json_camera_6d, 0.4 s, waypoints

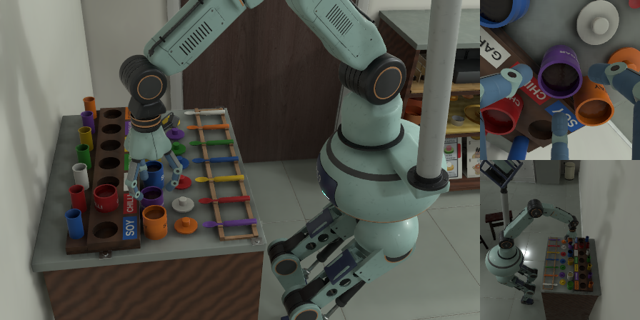R -193 53 1126, -4 82 58, 50 52 -70, 61, tips 0 -38 147, 34 19 147, -33 19 147. Base. Camera 776, 4 -82 -57
{"arm": {"position": [-0.193, 0.053, 1.126], "rotation": [0.865, -0.260, 0.428, 0.499, 0.516, -0.696], "gripper": 0.061, "thumb": [0.000, -0.038, 0.147], "index": [0.034, 0.019, 0.147], "middle": [-0.033, 0.019, 0.147]}, "base": [0.000, 0.000, 0.000]}

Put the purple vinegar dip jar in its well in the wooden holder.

{"arm": {"position": [-0.193, 0.067, 1.136], "rotation": [0.866, -0.257, 0.430, 0.499, 0.510, -0.701], "gripper": 0.062, "thumb": [0.000, -0.038, 0.147], "index": [0.034, 0.019, 0.147], "middle": [-0.033, 0.019, 0.147]}, "base": [0.000, 0.000, 0.000]}
